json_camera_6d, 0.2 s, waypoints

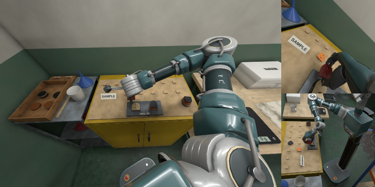R -59 14 577, 0 63 78, -10 -78 62, 45, tips 15 17 124, 24 77 125, 6 77 125, -10 42 56, -22 42 51. Base. Head -27 51. Camera 559, 0 -63 -78
{"arm": {"position": [-0.059, 0.014, 0.577], "rotation": [-0.995, 0.077, -0.063, -0.100, -0.775, 0.624], "gripper": 0.045, "thumb": [0.015, 0.017, 0.124], "index": [0.024, 0.077, 0.125], "middle": [0.006, 0.077, 0.125], "ring": [-0.010, 0.042, 0.056], "little": [-0.022, 0.042, 0.051]}, "base": [0.000, 0.000, 0.000], "head": [-0.471, 0.887]}

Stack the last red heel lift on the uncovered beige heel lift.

{"arm": {"position": [-0.039, 0.041, 0.562], "rotation": [-0.998, 0.052, -0.034, -0.062, -0.771, 0.634], "gripper": 0.031, "thumb": [0.018, 0.046, 0.117], "index": [0.022, 0.061, 0.122], "middle": [0.005, 0.062, 0.121], "ring": [-0.011, 0.043, 0.056], "little": [-0.021, 0.041, 0.052]}, "base": [0.000, 0.000, 0.000], "head": [-0.471, 0.887]}
